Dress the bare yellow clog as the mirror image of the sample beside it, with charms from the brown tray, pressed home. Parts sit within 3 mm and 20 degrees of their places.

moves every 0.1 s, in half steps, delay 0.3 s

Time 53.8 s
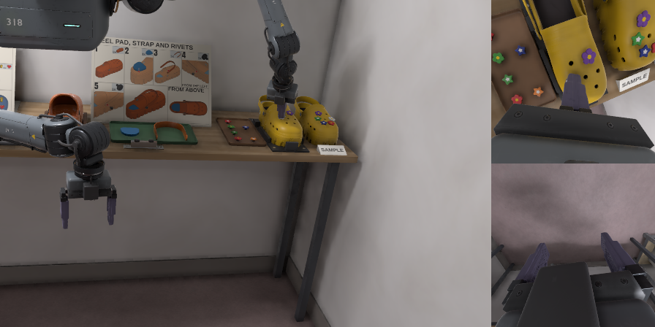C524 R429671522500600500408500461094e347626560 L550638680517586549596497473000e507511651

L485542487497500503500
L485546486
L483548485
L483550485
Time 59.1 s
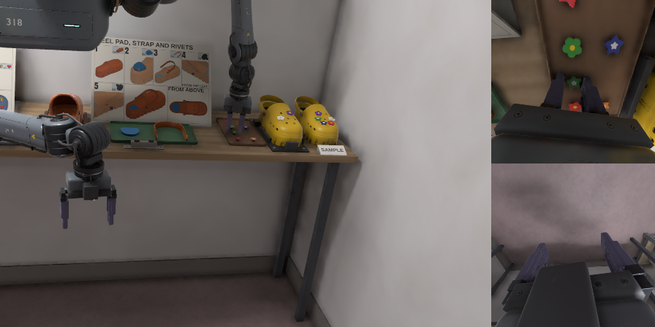C524 R429671522500600500408500461094e347626560 L512662684500600500600500502030e498518670

hold
hold
hold
L502478499500500500497
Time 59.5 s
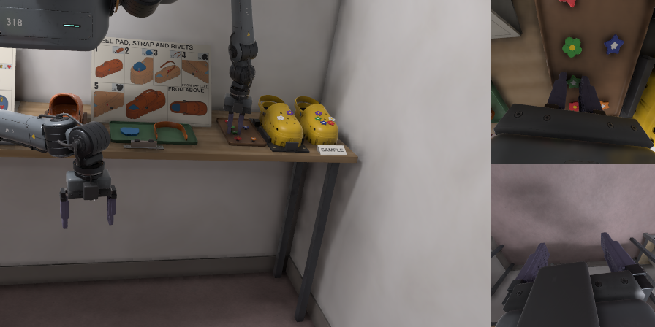C524 R429671522500600500408500461094e347626560 L512662684500600500600500502024e498518670

L506452500500500500509
L516430500503508505500
L528420497504514509500
L543420493505520512500
L556426493504524514500
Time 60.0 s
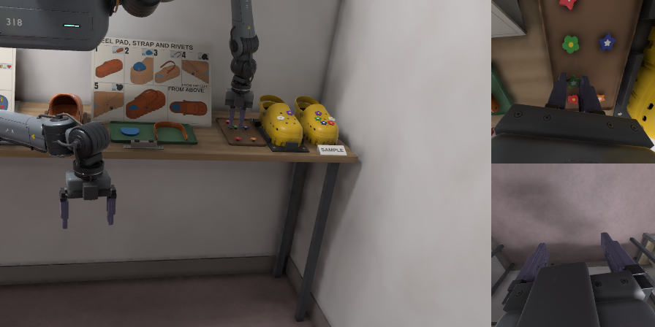C524 R429671522500600500408500461094e347626560 L513652684499600501600501499023e494510669

L569438492506524516500
L577450492506522516500
L583462492506524514500
L588470491506524514500
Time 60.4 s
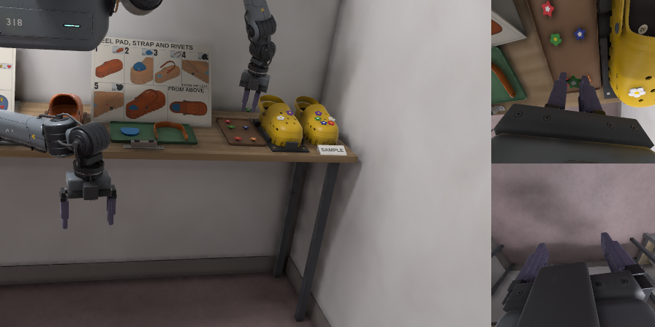C524 R429671522500600500408500461094e347626560 L525635683489599506598512483024e495501661

L589480492506524514500
L591488492505524512500
L591500492504518509500
L587512493504512507500
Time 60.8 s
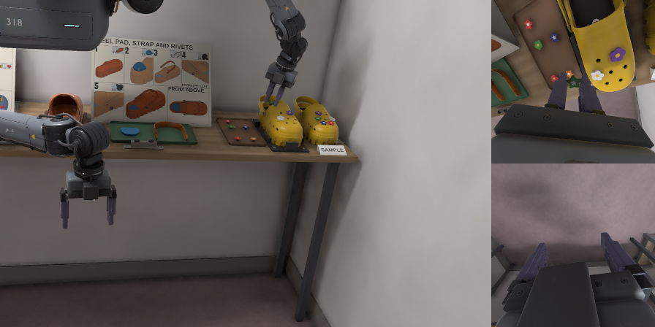C524 R429671522500600500408500461094e347626560 L545628681479597513591524466024e504506651

L561524498
L532528503
L513520504
hold
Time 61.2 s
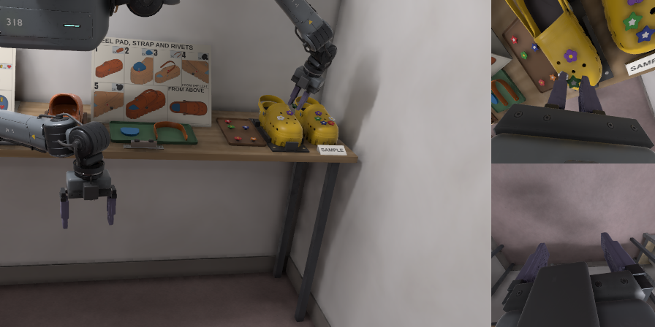C524 R429671522500600500408500461094e347626560 L563630680475595518586530458024e514521644

hold
hold
L497518510
L495534519498498499500
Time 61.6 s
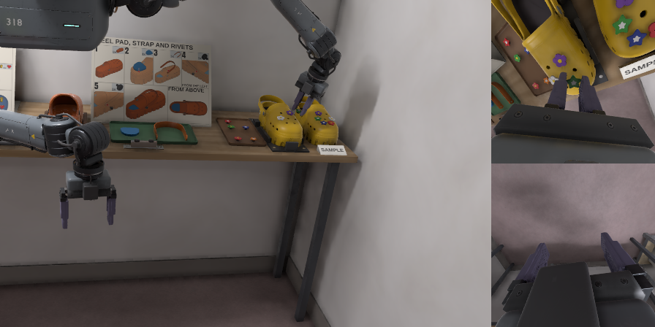C524 R429671522500600500408500461094e347626560 L564633681476595518586530458024e514524644

L493532517
L496520507
L499512502501500498500
L500506500501500498510
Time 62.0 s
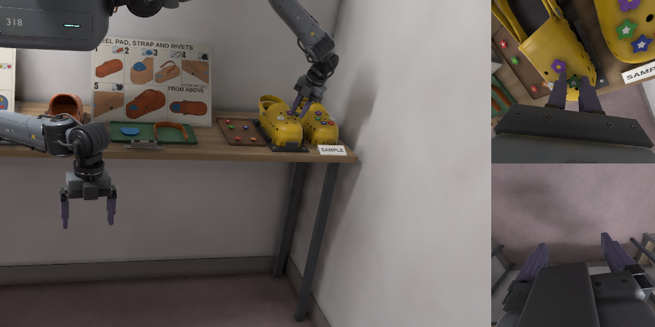C524 R429671522500600500408500461094e347626560 L563637683475595517586530459024e515527645

L498502501500500500504
hold
hold
L500502500500500500497
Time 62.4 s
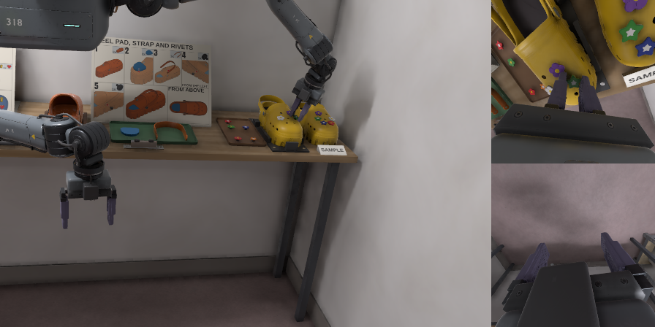C524 R429671522500600500408500461094e347626560 L563640683476596517586529459031e515529647

hold
L500500500500498500500
L502492499502488499500
L505484497505480495497
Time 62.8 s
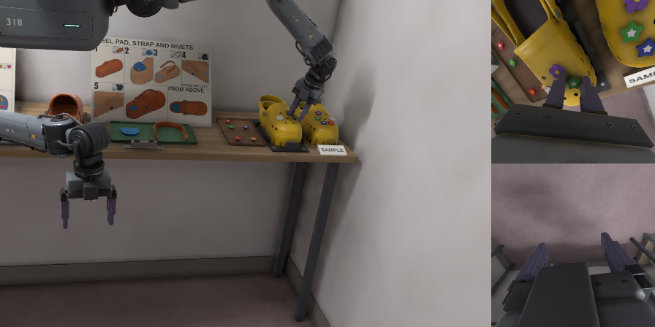C524 R429671522500600500408500461094e347626560 L563640684476596517586529459028e515529647

L505486497505486497500
hold
L498500499500498500500
hold
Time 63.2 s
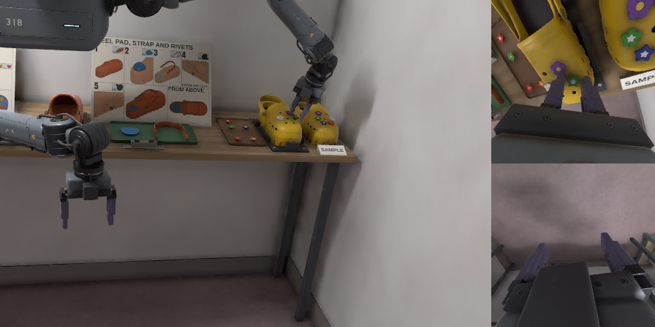C524 R429671522500600500408500461094e347626560 L564638683476596517590528468031e515528647

hold
hold
L500500500500500500472
hold
hold
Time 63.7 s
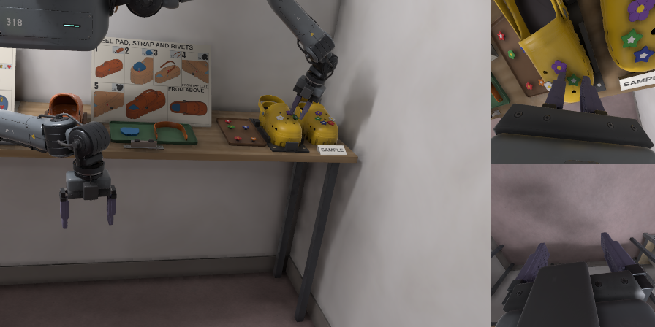C524 R429671522500600500408500461094e347626560 L563637683476596517591528469028e515528647

hold
hold
hold
hold
hold
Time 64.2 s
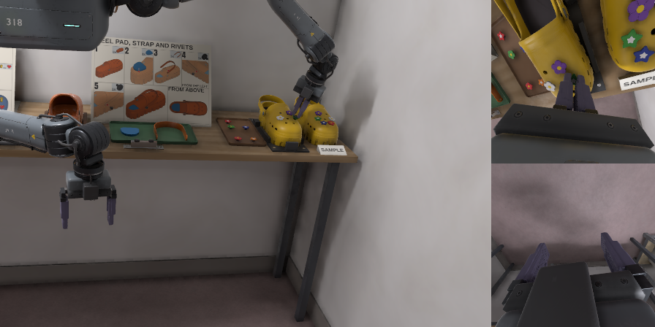C524 R429671522500600500408500461094e347626560 L563637683476596517591528469000e515528647

L500502500505496497500
L500502500514488494500
L498504499525488492500
L496508499531498492500
L494512498531506492500
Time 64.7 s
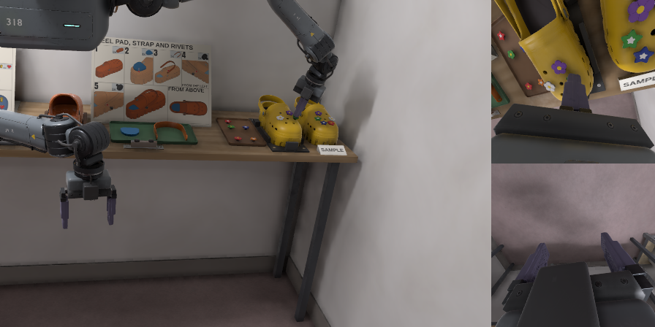C524 R429671522500600500408500461094e347626560 L564638684477595520592528473000e515527646

L492512498529510493500
L487520496522508496500
L481532493
L475540491
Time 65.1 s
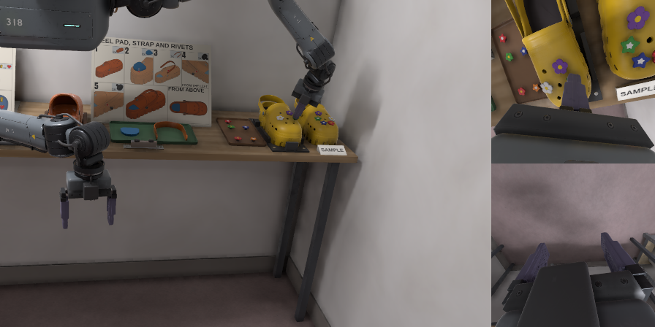C524 R430671522500600500408500461094e347626560 L563639683483590541594527480000e516526640

L472544490
L470548488
L468550487
L466552487490498506500
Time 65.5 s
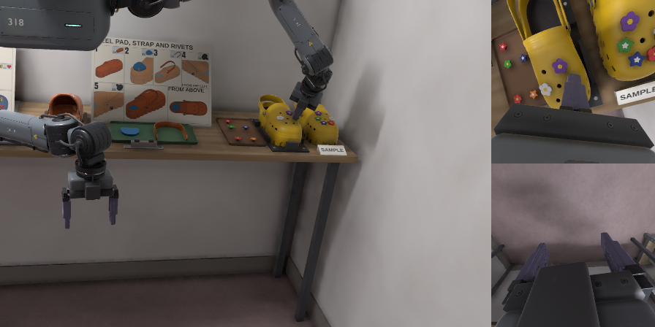C524 R431671523501600500408501461094e347626560 L563639683487586549594526480000e517527639

L464554488486498506500
L464554488483498508500
L462556487481496507500
L462556487481496509500
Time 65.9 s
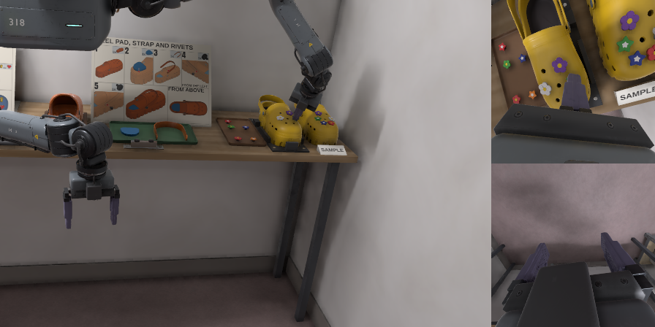C524 R431671523501600500408501461094e347626560 L563639682487585551595526480000e517527639

L461556489478496511500
L461556489476496510500
L461554489479496509500
L461554489479496509500
